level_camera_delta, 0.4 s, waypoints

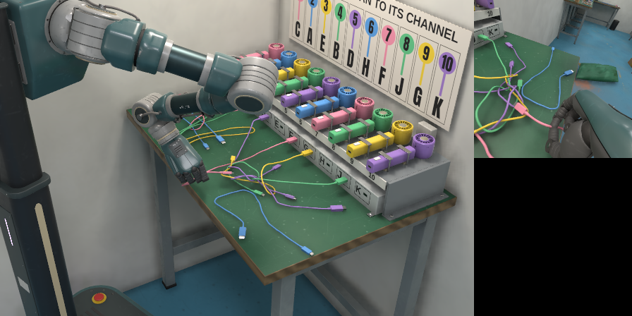R -88 859 1206, 31 92 23, 49 5 -87, 0, tips 17 41 106, 19 50 107, 7 45 62, -10 43 55, -22 42 51. Base. Camera 892, 0 55 83, 100 0 0

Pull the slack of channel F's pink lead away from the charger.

R502497503501500498500t502509495i502492496m500499500r500500500l501500500 B500500500
